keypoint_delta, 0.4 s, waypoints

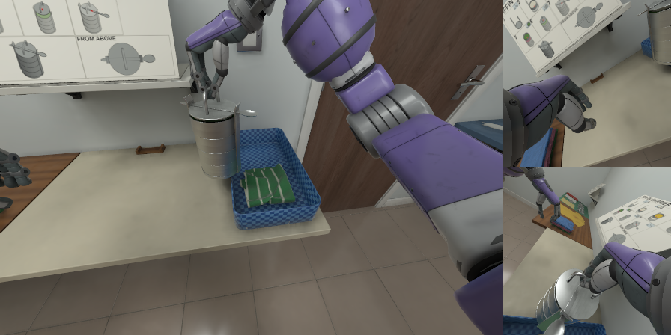R -90 120 372, -14 99 2, -98 -14 13, 0, tips 16 42 124, 21 50 125, 7 45 123, -12 46 121. L -376 199 169, -3 99 14, 24 14 -96, 24, tips 15 -27 125, 21 -66 125, 4 -66 125, -12 -67 121. Base. Head -19 42. Camera 1240, 0 67 74, 100 0 0

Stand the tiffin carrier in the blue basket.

R568496543505499507510500522t502536480i497472484m498493495r501495497 L501500499500500497498499505t500500500m500500500r500500500 B500500500
